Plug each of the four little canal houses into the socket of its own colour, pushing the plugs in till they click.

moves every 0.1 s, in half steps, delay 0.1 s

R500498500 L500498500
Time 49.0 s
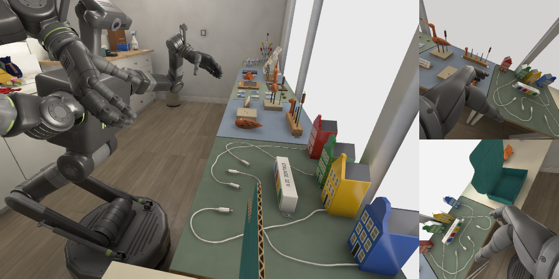C529 R460532354571562535512538408096t515488623i521606624m504606625r487607622l472604602e366514313 L500543480525559423406495466096t515512623i521394624m504394625r487393622l472396602e448572559

B501504499
B504515496
B508529492
B513543489
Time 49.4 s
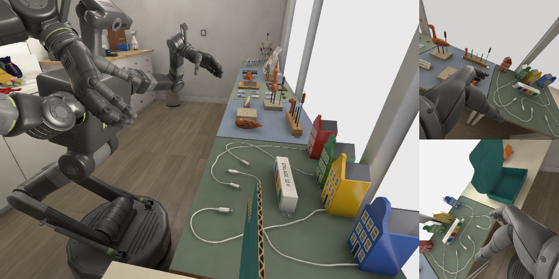C529 R461532357571561534511538408096t515488623i521606624m504606625r487607622l472604602e367514318 L502542482524559423406496467096t515512623i521394624m504394625r487393622l472396602e452572564

B516552487
B517557485
B517558485
R497500495 B516554486
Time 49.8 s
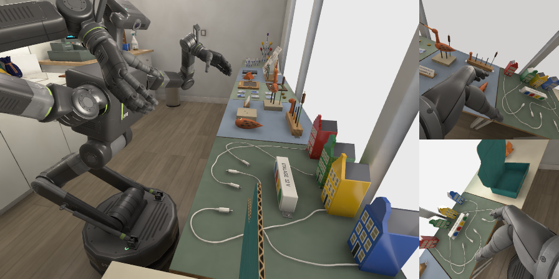C529 R469532378572562531507537408096t515488623i521606624m504606625r487607622l472604602e373514340 L516543501521559422404495471096t515512623i521394624m504394625r487393622l472396602e467572582

B514547488
B510536490
L497498495 B506522494
hold
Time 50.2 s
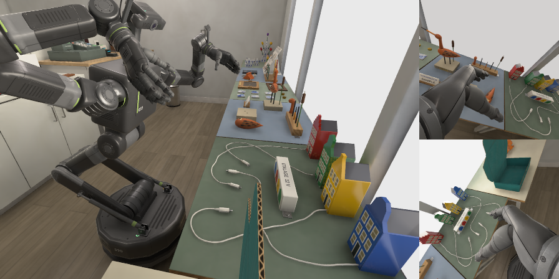C529 R475532390573562528505537407096t515488623i521606624m504606625r487607622l472604602e377515355 L525544512518559421404495474096t515512623i521394624m504394625r487393622l472396602e479572594

hold
hold
hold
hold
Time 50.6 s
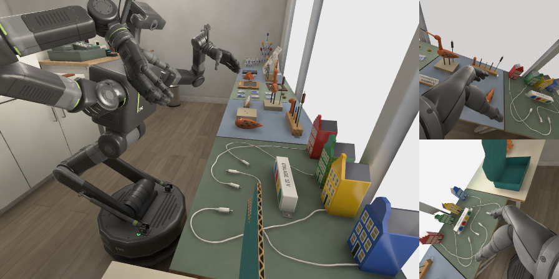C529 R474532389573561529505538408096t515488623i521606624m504606625r487607622l472604602e377514356 L524543511518559421404496474096t515512623i521394624m504394625r487393622l472396602e479572594

hold
hold
hold
hold
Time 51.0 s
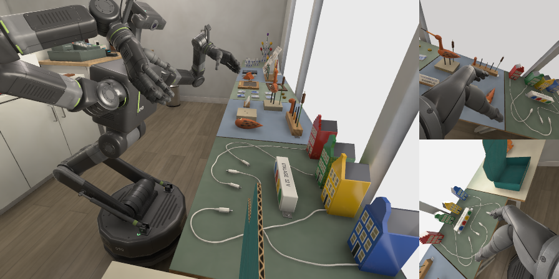C529 R474532390573562529505538407096t515488623i521606624m504606625r487607622l472604602e377514356 L524543511518559421404495474096t515512623i521394624m504394625r487393622l472396602e479572595

Rm500497500
Ri498500500m500480498r500487501l500497502
Ri496500500m501453483r500460494l502476507
Ri495500500m502445459r502440468l506444494
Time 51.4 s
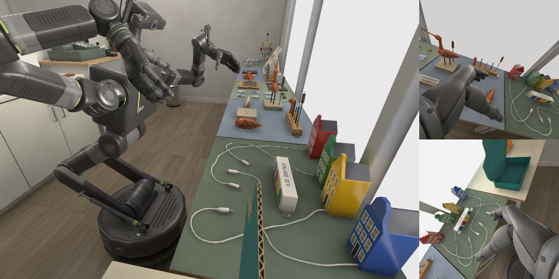C529 R474532390573562529505538407090t515488623i519606624m504580621r487587622l472596606e377514356 L524543511518559421404495474096t515512623i521394624m504394625r487393622l472396602e479572595

Rm502463455r503452451l507441464
Ri498500500m501487469r502479456l504465454
Rr501496477l501494469
Rl500501487
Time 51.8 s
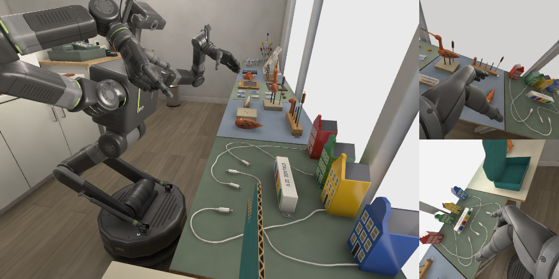C529 R474532390573562529505538407071t515488623i515605624m506544575r490540569l478538565e377514356 L524543511518559421404495474096t515512623i521394624m504394625r487393622l472396602e479572595

hold
Rr500500498l500500498
R501500504504500499500l500500499
R502502509513498496500
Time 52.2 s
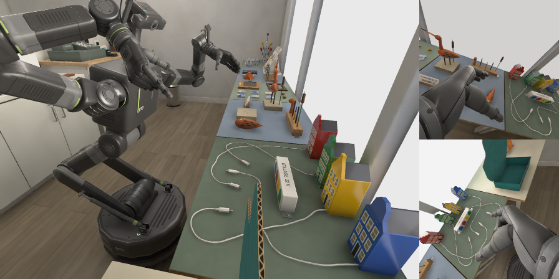C529 R474532390573561529505538408072t515488623i515606624m506544574r490540566l478539560e377514356 L524543511518559421404495474096t515512623i521394624m504394625r487393622l472396602e479572595

R504502513522498494500e495514493
R507502518528498493500e493516495
R507500526536496491500e493520493
R510498533545496489500e497530485
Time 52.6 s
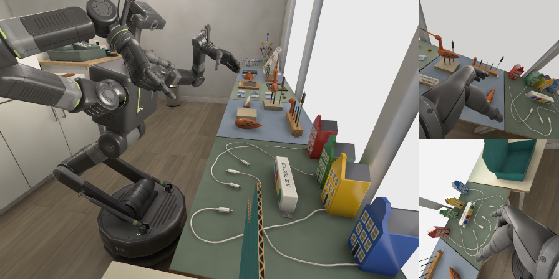C529 R476533394575551541509555417072t515488623i515606624m506544574r490540566l478539560e376518354 L524543511518559421404495474096t515512623i521394624m504394625r487393622l472396602e479573595

R511492537553494488500e495534483
R512488541562494488500e500540482
R512478543570494487500e500546480
R511466545578494487500e504550478
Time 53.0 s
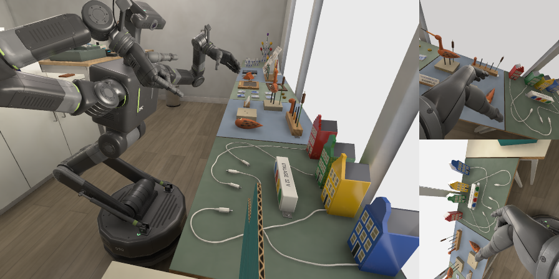C529 R478530402577528558516579441072t515488623i515606624m506544574r490540566l478539560e376523352 L524543511518559421404495474096t515512623i521394624m504394625r487393622l472396602e479572595

R511454545588494487500e509554477
R510444541594494490500e515554478
R509432535599492493500e519556477
R509424524605492496500e527558477
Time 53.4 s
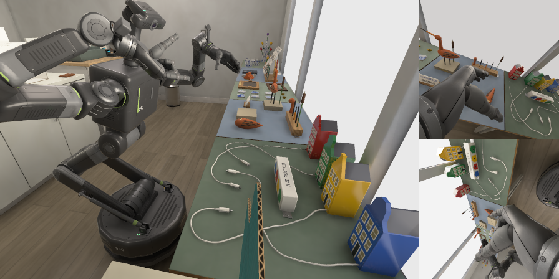C529 R481517412575476562524597508072t515488623i515606624m506544574r490540566l478539560e378536346 L524543511518559421404495474096t515512623i521394624m504394625r487393622l472396602e479572595

R512416511612490502500e536560475
R513416495617488507500
R520418480620486512500
R529428469621484518500
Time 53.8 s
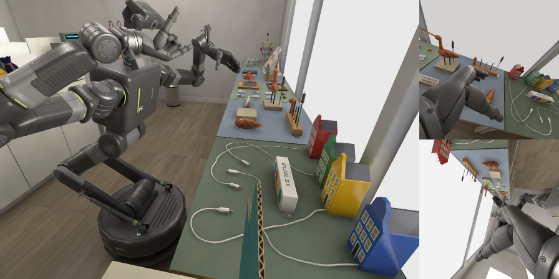C529 R484498410573440531517561578072t515488623i515606624m506544574r490540566l478539560e385547342 L524543511518559421404495474096t515512623i521394624m504394625r487393622l472396602e479572595

R541442459621482526500
R552460455622480533500
R566480456616480540500
R579504463615480547500
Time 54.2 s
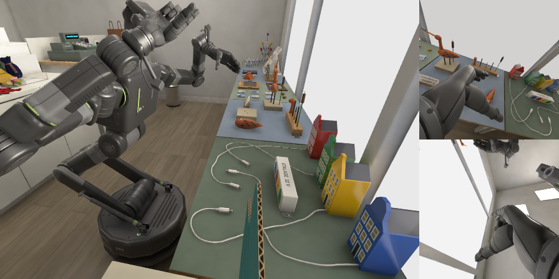C529 R494490400586449491500483599072t515488623i515606624m506544574r490540566l478539560e399555339 L524543511518559421404495474096t515512623i521394624m504394625r487393622l472396602e479572595

R589528473613480555500e582512496
R594558488610480563500e581502502
R597580503610482571500e579492504
R594606519614484584500e582480510
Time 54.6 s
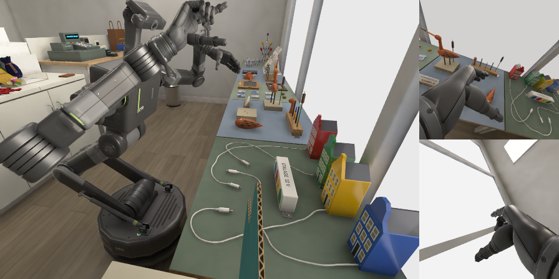C529 R515503396599504484512419557072t515488623i515606624m506544574r490540566l478539560e415556339 L525543511518559421404495474096t515512623i521394624m504394625r487393622l472396602e479572595

R580620530611490587500e571468512
R562628535607500589500e564460515
R541622531599510585500e552454516
R522610525588520579500e542452516
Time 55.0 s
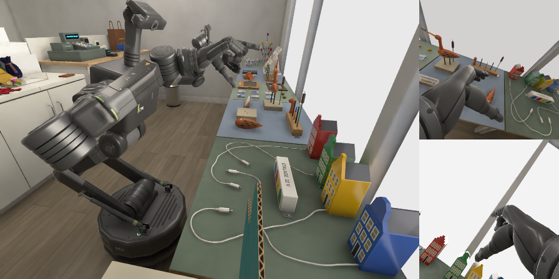C529 R528530403578562512563422493072t515488623i515606624m506544574r490540566l478539560e428549341 L525543511518559421404495474096t515512623i521394624m504394625r487393622l472396602e479572595

R507600518581530575500e534452515
R494590511570538569500e529452516
R485578503561544563500e522452515
R476570497553548560500e519454516
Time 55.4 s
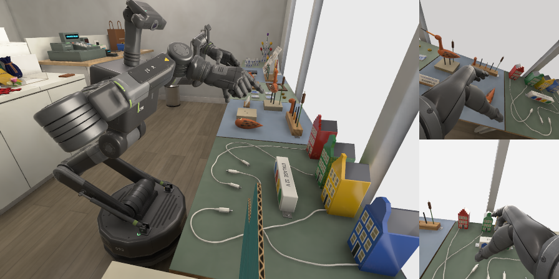C529 R527548407551580533581469451072t515488623i515606624m506544574r490540566l478539560e433542344 L524543511518559421404495474096t515512623i521394624m504394625r487393622l472396602e478572595

R471560492544552554500e515454517 Le500502498
R464552489535554550500e513452519
R462544484527554546500e513458519
R461532482520552541500e509460518
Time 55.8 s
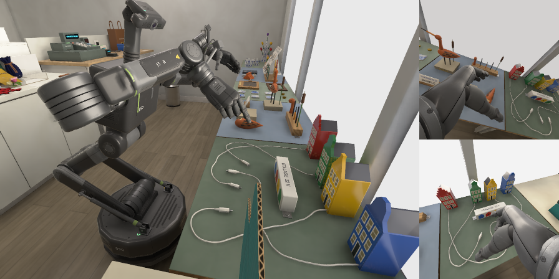C529 R520562405533584543556519419072t515488623i515606624m506544574r490540566l478539560e436530348 L525543511518559421404495474096t515512623i521394624m504394625r487393622l472396602e479572595

R459528482515550536500e505464515
R461518482512548531500e503466515
R463512482507542526500e502470513
R467510483504536521500e502478511
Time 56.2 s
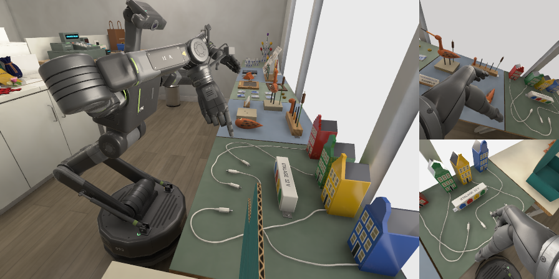C529 R512567401528587541520536409072t515488623i515606624m506544574r490540566l478539560e436524351 L524543511518559421404495474096t515512623i521394624m504394625r487393622l472396602e479573595

R472506486503530517500e500478510
R476504489503524515500e500484508
R481500492502518511500e501488506
R489498496501512506500e501492504
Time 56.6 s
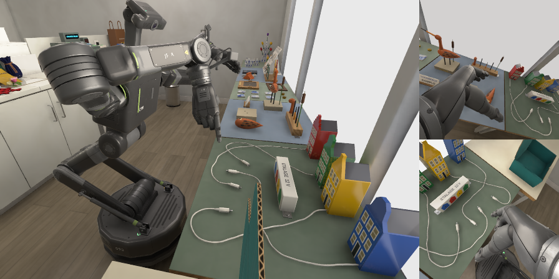C529 R507568399526589538501539408072t515488623i515606624m506544574r490540566l478539560e436521352 L525543511518559421404495474096t515512623i521394624m504394625r487393622l472396602e479573595

R495498497
R496500499
hold
R498498500
hold
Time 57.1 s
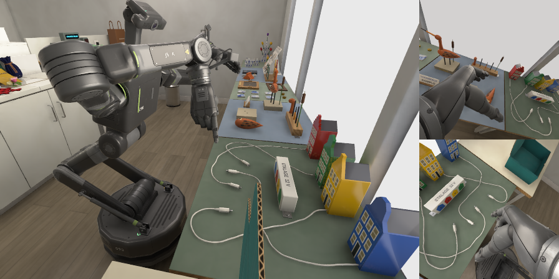C529 R507568398526589537497539408072t515488623i515606624m506544574r490540566l478539560e436520352 L525543511518559421404495474096t515512623i521394624m504394625r487393622l472396602e479573595

hold
hold
R496498499
hold
R496496499
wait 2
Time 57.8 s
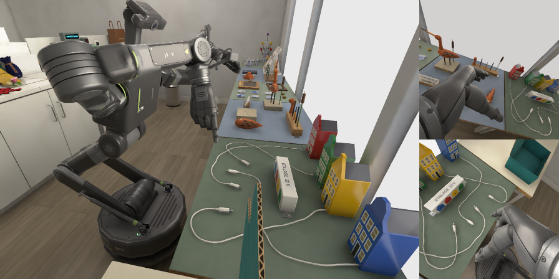C529 R506568398526589537497539408072t515488623i515606624m506544574r490540566l478539560e436520352 L525543511518559421404495474096t515512623i521394624m504394625r487393622l472396602e479573595

hold
R502504498500488502500t500503501i500497501
R509510498499472504500t500509502i500492502
R519520498499446506500t500511501i500489501
R527528499498424508500t500511500i500487499
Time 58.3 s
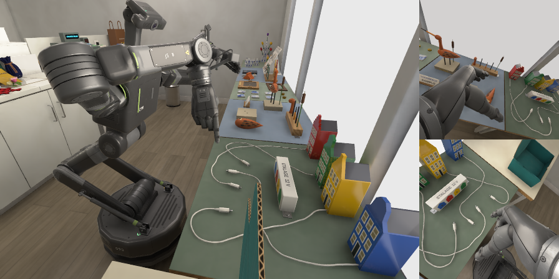C529 R507570398519590540508539408062t515494625i515599625m506544574r490540566l478539560e436522351 L524543511518559421404495474096t515512623i521394624m504394625r487393622l472396602e479573595

R531534500496412509500t500509497i500489493e515526495
R531536500494408511500t500509492i500488486e520522500
R530534502492408509500t501512484i501489485e524520503
R530536504492406509500t500510486i501490490e531524506
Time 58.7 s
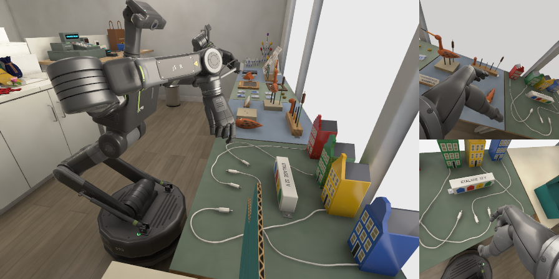C529 R513577398488591539557539427039t516508619i516581614m506544574r490540566l478539560e441527351 L524543511518559421404495474096t515512623i521394624m504394625r487393622l472396602e479573595

R529532506491406504500t500510490i501490496e536520511
R529538506491404504500t501511496i501494499e538524512
R527534507489406502500t501506499i501495500e538522516
R525536507489408502500t501505500i501495500e538524516
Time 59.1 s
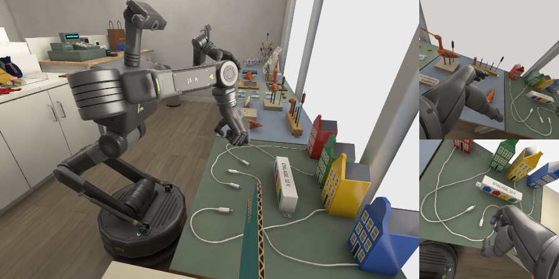C529 R518583398466592520586539468021t516520607i517571608m506544574r490540566l478539560e446531353 L525543511518559421404495474096t515512623i521394624m504394625r487393622l472396602e479572595

R523534507488408498500t500501500i500497499e536524515
R524534505489408496500t500508497i501489495m501500498r500501498l501501498e534526515
R520536504489408496500t500501500i500499500m501500500r500501500l501500500e526526511
R521534506491408494500t500503499i500497500e528524514
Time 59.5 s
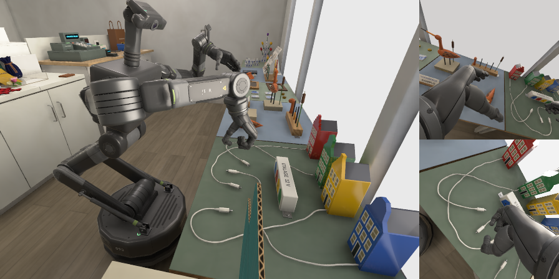C529 R523591398463592489589539523012t517526606i518564606m506543574r490540565l479539559e453535356 L525543511518559421404495474096t515512623i521394624m504394625r487393622l472396602e479573595

R517534505491408492500t500499501i499504502m500500501r500500501l500500501
R516534503493412493500
R512524500495434493500
R506514499497460495500
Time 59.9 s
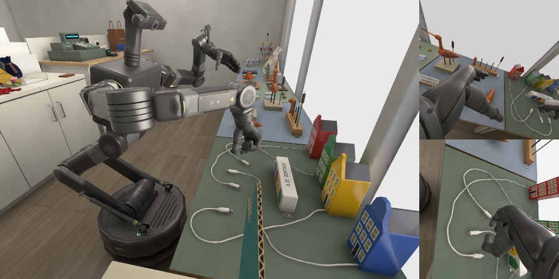C529 R529599399485592463556539573011t517528606i517565607m507543574r490541566l479539560e458542358 L525543511518559421404495474096t515512623i521394624m504394625r487393622l472396602e479572595

R502506500498478498500
hold
R500498500500496500500
R498498500
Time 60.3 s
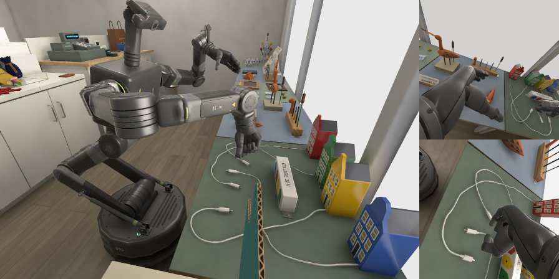C529 R530601399492592461546539580012t517528606i517566607m507543574r490541566l479539560e459543358 L525543511518559421404495474096t515512623i521394624m504394625r487393622l472396602e479572595

hold
hold
R493504496509494498500
R487510493517486495500
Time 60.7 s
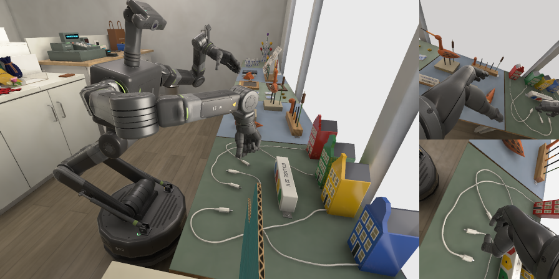C529 R529601399493592462544537582012t517528606i517566607m507543574r490541566l479539560e458544357 L525543512518559421404495474096t515512623i521394624m504394625r487393622l472396602e479572595

R478522485534474495500e462538466
R473530482545464497500e458552465
R473536482549462500500e468558475
R478538487543466500500
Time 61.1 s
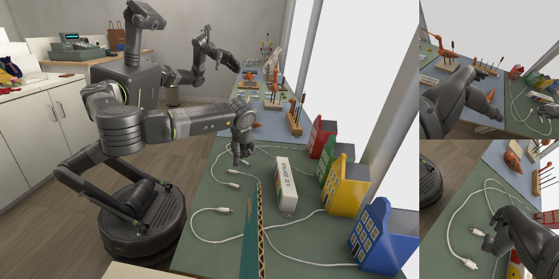C529 R525607397500599488525512596012t517528606i517566607m507543574r490541566l479539560e451553351 L524543511518559421404495474096t515512623i521394624m504394625r487393622l472396602e479573595

R485534493526478501500
R491532496512490502500
R498520500
R498514500
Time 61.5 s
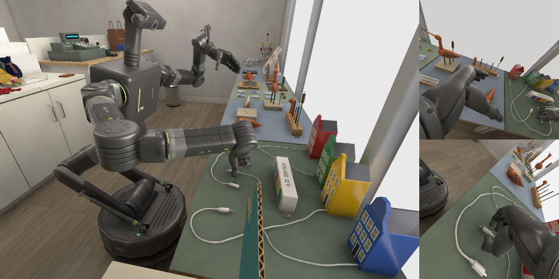C529 R523613396500600500515500599012t517528606i517566607m507543574r490541566l479539560e450559351 L525543511518559421404495474096t515512623i521394624m504394625r487393622l472396602e479572595

hold
R498502500
hold
hold
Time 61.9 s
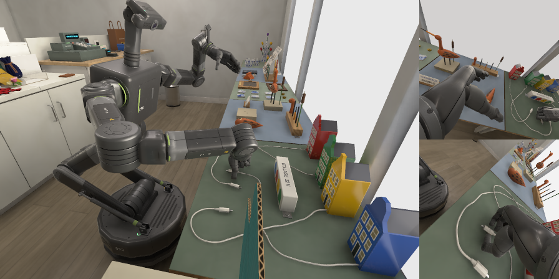C529 R523615396500600500515500599012t517528606i517566607m507543574r490541566l479539560e450560351 L524543511518559421404495474096t515512623i521394624m504394625r487393622l472396602e479572595

hold
R498500500
R498502500
hold
hold
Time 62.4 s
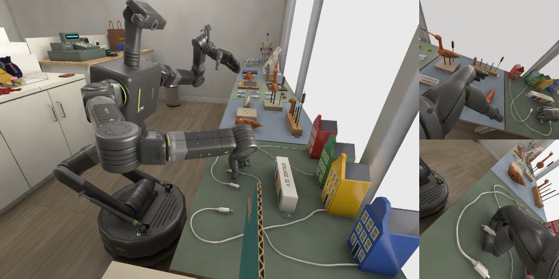C529 R523615396500600500515500599012t517528606i517565607m507543574r490541566l479539560e450560351 L524543511518559421404495474096t515512623i521394624m504394625r487393622l472396602e479572595

R498502500i500501501
Rt500503500i500498501
Rt500505500i500496501
hold
Ri501495500
Rt501502500i501495500
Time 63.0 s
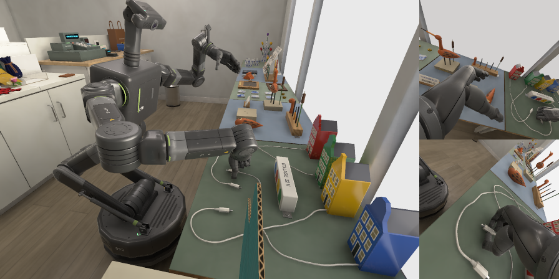C529 R524615397500600500515500599005t517532606i518561607m507543574r490541566l479539560e450560351 L525543512518559421404495474096t515512623i521394624m504394625r487393622l472396602e479572595

hold
Rt500502500i500496501
Rt501508496i501492496m500500499r500500499l500500499
Rt502518489i503483489m500500497r500500497l500500497
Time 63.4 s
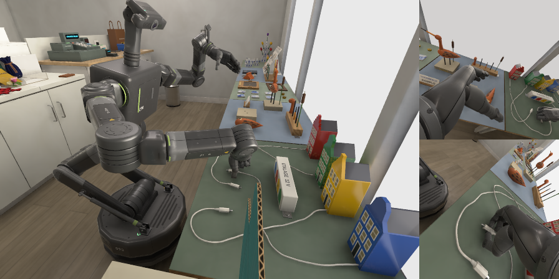C529 R524615397500600500515500599002t517533607i518558608m507543574r490541566l479539560e450560351 L525543512518559421404495474096t515512623i521394624m504394625r487393622l472396602e479572595

Rt504525482i506478482l501500497
Rt504523484i505478484m500500497r500500497
Rt504523485i505476483m500500497r500500497l501501498
Rm500500497l500500498
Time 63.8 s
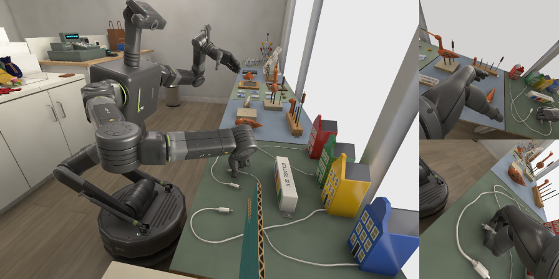C529 R523615396500600500515500599000t518537604i519557607m507544570r490540562l479540556e450560351 L524543511518559421404495474096t515512623i521394624m504394625r487393622l472396602e479572595

Rm500500497r500500497l500500498
Rm500500497l500500498
Rm500500497r500501497l500501498
hold
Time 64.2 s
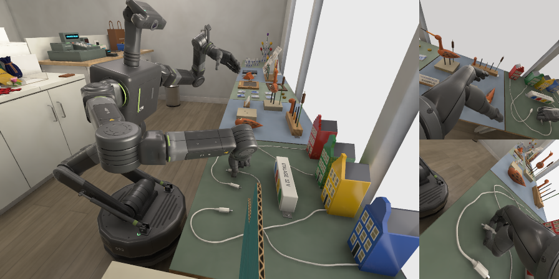C529 R524615396500600500515500599000t518537604i519558607m507544566r490541559l479540553e450560351 L524543511518559421404495474096t515512623i521394624m504394625r487393622l472396602e479572595

Rm500501497l500501498
R498496500494500501500r499501498
R498486502485500501500
R501476504475508503500
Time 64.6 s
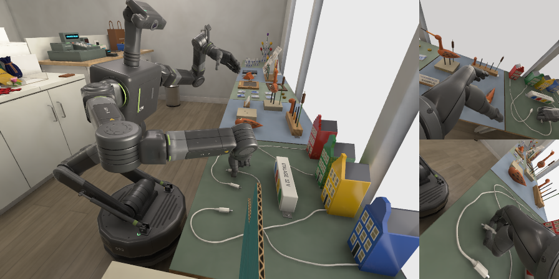C529 R523615396499600496515504599000t518537605i519557607m507545563r490542556l478541551e451559351 L525543511518559421404495474096t515512623i521394624m504394625r487393622l472396602e479573595

R505466507466522505500i506476481r500501499l500501499
R509468508461542511500e525444517
R515476509460562515500e533444527
R519486506466576516500e536454532
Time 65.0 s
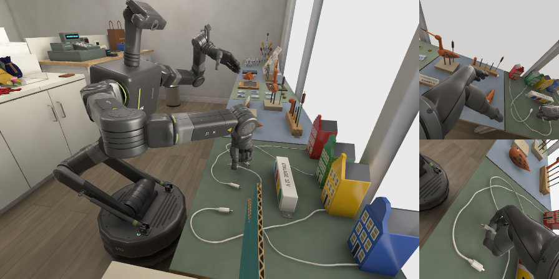C529 R525609397491597476534526590000t518537605i518557607m507545563r490543556l478542551e453552353 L524543511518559421404495474096t515512623i521394624m504394625r487393622l472396602e479572595

R520488504477584514500e535462531
R518490500488586510500
R519488498495588503500
R517488495498586500500
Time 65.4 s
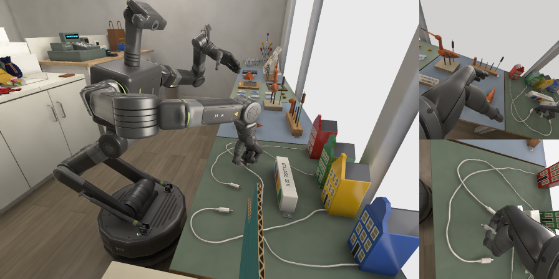C529 R528607397464591477577542548000t518537605i518557607m507545563r490543555l478542551e460543359 L525543511518559421404495474096t515512623i521394624m504394625r487393622l472396602e479572595

R515490495500584500500
R515490497500582500500e508480512
R515492497500582500500e509478514
R517492497498584500500
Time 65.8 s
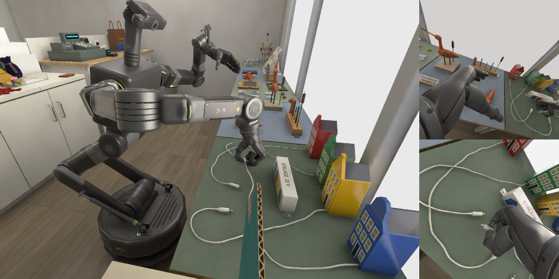C529 R532605397458591500591542498000t518537605i518557607m507545563r490543555l478542551e461539361 L525543511518559421404495474096t515512623i521394624m504394625r487393622l472396602e478572595

R517498495498586500500t503522486i506476480
R517500495498586498500
R517502495500588500500e520490522
R517500495500586500500
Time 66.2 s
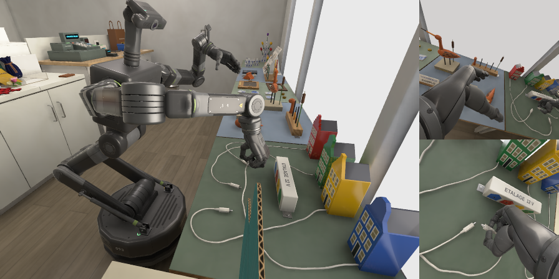C529 R536606397465591524573542446000t517537605i519557607m507545563r490543555l478542551e464538364 L525543511518559421404495474096t515512623i521394624m504394625r487393622l472396602e479572595

R517500497500584500500
R517502497498582500500
R516502499500582500500e523500527
R516502499500582500500e526498532
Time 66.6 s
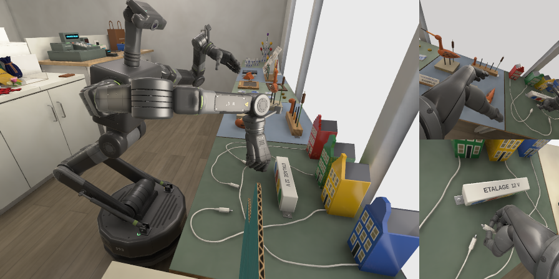C529 R540606398484591539531542415000t517537605i519557607m507545563r490543555l478542551e468537369 L525543511518559421404495474096t515512623i521394624m504394625r487393622l472396602e479572595

R516502499500584500500e524500531
R519502498500572500500
R523506496500556500500
R523506496500536500500
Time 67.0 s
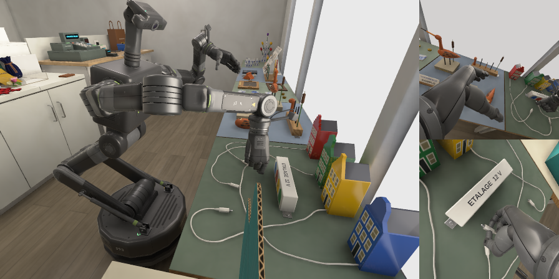C529 R545607397503591542490542410000t517537605i519557607m507545563r490543555l478542551e472537373 L525543512518559421404495474096t515512623i521394624m504394625r487393622l472396602e479573595

R519506498500518500500
R511502496
hold
Ri506475479
